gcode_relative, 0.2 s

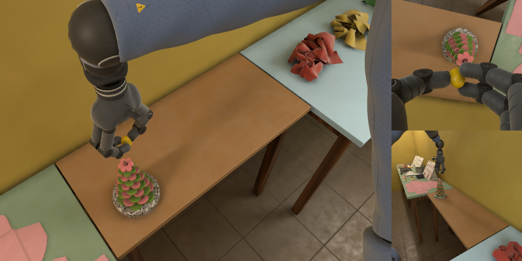R 596 -574 270, 2 3 -100, 57 82 3, 9, tips 0 -19 158, 15 13 160, -15 13 160. Base. Camera 378 -192 893, 8 -57 -82, -99 -13 0

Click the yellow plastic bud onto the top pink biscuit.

G91 G1 X7.7 Y12.1 Z-8.8 A0.0 B0.0 C0.0 S0.0
